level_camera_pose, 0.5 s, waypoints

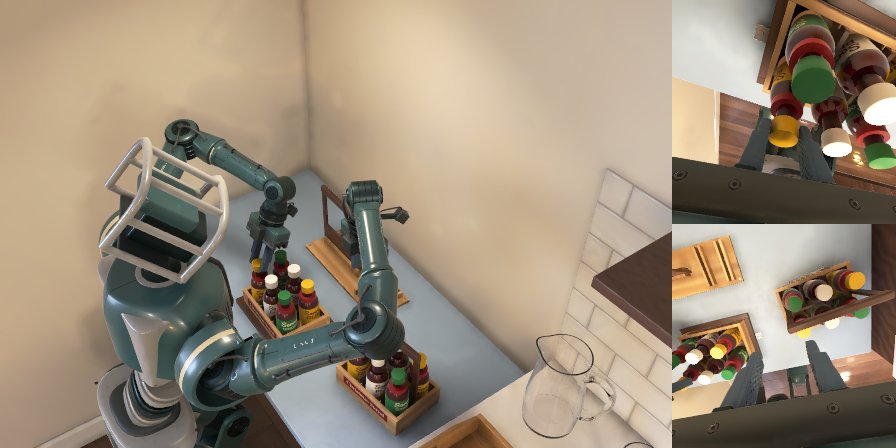R 40 1114 1113, 0 100 0, 55 0 -84, 50. L -219 1277 1309, -30 92 -26, 66 1 -76, 30. Base. Camera 1440, -1 66 75, 100 2 0
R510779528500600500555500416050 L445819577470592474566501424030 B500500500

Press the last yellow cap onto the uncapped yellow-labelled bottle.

L445823577470592474566501424020
